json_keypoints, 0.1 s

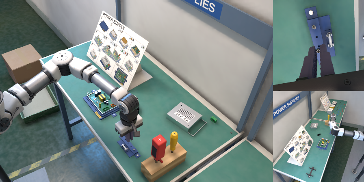R 716 -205 65, 0 0 -100, -99 -12 0, 8. Base. Camera 374 -879 1094, 35 62 -70, 87 -49 0
{"arm": {"points": [716.1, -205.0, 184.8, 730.1, -203.0, 64.8, 702.3, -206.4, 64.7]}, "base": [0.0, 0.0, 0.000]}

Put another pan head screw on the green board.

{"arm": {"points": [705.1, -161.1, 200.7, 715.0, -159.1, 80.8, 695.3, -162.5, 80.7]}}
